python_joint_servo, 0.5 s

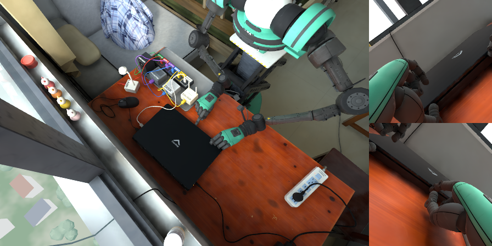R joints 37 12 -72 101 -32 -72 74, 488 94 -10, 49 7 -87, 86 10 50, 0, tips 33 78 95, 29 110 121, 5 40 64, -10 38 59, -22 37 55. L joints 60 76 -89 114 -50 -32 125, 544 250 29, 62 -17 -77, -74 20 -64, 23, tips 17 -20 106, 16 -73 108, 6 -44 74, -10 -40 66, -22 -39 60. Torso joints 208. Base. Camera 805 384 878, -24 -33 -91, -77 64 -3
right.servo_j([0.651, 0.217, -1.262, 1.768, -0.566, -1.263, 1.290])
right.gripper.move(0.000)
right.move_thumb(0.033, 0.078, 0.095)
right.move_index(0.029, 0.110, 0.121)
right.move_middle(0.005, 0.040, 0.064)
right.move_ring(-0.010, 0.038, 0.059)
right.move_little(-0.022, 0.037, 0.055)
left.servo_j([1.052, 1.332, -1.553, 1.997, -0.876, -0.556, 2.180])
left.gripper.move(0.023)
left.move_thumb(0.017, -0.020, 0.106)
left.move_index(0.016, -0.073, 0.108)
left.move_middle(0.006, -0.044, 0.074)
left.move_ring(-0.010, -0.040, 0.066)
left.move_little(-0.022, -0.039, 0.060)
torso.move(0.208)
base.move(0.000, 0.000, 0.000)

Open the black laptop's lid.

right.servo_j([0.653, 0.209, -1.258, 1.747, -0.520, -1.269, 1.263])
right.move_index(0.026, 0.080, 0.126)
right.move_little(-0.021, 0.037, 0.054)
left.servo_j([1.057, 1.320, -1.548, 1.978, -0.869, -0.545, 2.178])
left.move_thumb(0.017, -0.021, 0.106)
left.move_ring(-0.010, -0.040, 0.065)
left.move_little(-0.021, -0.039, 0.059)
